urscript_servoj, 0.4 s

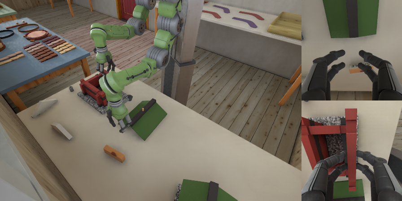R joints -36 -24 52 80 127 139 -48, 362 3 147, 0 -1 -100, -87 -50 0, 16, tips 19 -16 146, 18 17 146, -18 16 146, -18 -16 146. L joints 35 -22 46 79 133 129 38, 365 398 110, 0 0 -100, -49 87 0, 33, tips 19 25 146, 18 -24 147, -18 -25 147, -18 25 146. Torso joints 840. Base. Camera 390 912 756, -23 -68 -70, -95 33 0
servoj([-0.6213, -0.4172, 0.9118, 1.3933, 2.2083, 2.4241, -0.8314]) # right
rq_move(222) # right
set_thumb([0.019, -0.016, 0.146]) # right
set_index([0.018, 0.017, 0.146]) # right
set_middle([-0.018, 0.016, 0.146]) # right
set_ring([-0.018, -0.016, 0.146]) # right
servoj([0.6137, -0.3762, 0.8026, 1.3757, 2.3269, 2.2593, 0.6598]) # left
rq_move(188) # left
set_thumb([0.019, 0.025, 0.146]) # left
set_index([0.018, -0.024, 0.147]) # left
set_middle([-0.018, -0.025, 0.147]) # left
set_ring([-0.018, 0.025, 0.146]) # left
set_torso([0.840])
set_base([0.000, 0.000, 0.0000])

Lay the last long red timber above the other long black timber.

servoj([-0.6190, -0.3402, 0.8516, 1.3498, 2.2583, 2.3626, -0.7993]) # right
rq_move(252) # right
set_thumb([0.018, -0.004, 0.142]) # right
set_index([0.018, -0.001, 0.139]) # right
set_middle([-0.018, -0.001, 0.139]) # right
set_ring([-0.018, 0.001, 0.139]) # right
servoj([0.6151, -0.3773, 0.8031, 1.3762, 2.3274, 2.2598, 0.6582]) # left
set_middle([-0.018, -0.025, 0.146]) # left
set_ring([-0.018, 0.024, 0.146]) # left
